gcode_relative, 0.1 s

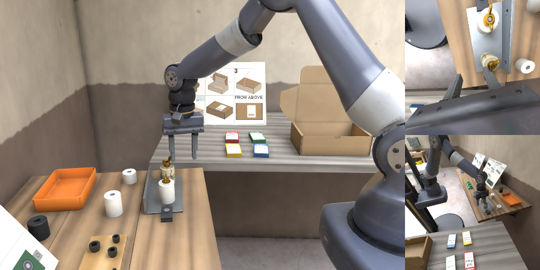R 440 -358 892, 1 0 -100, 100 9 1, 50. Base. Camera 482 437 1253, -11 -93 -35, -99 13 -1

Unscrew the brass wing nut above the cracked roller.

G91 G1 X9.8 Y-2.3 Z0.4 A0.1 B0.0 C-1.9 S50.1
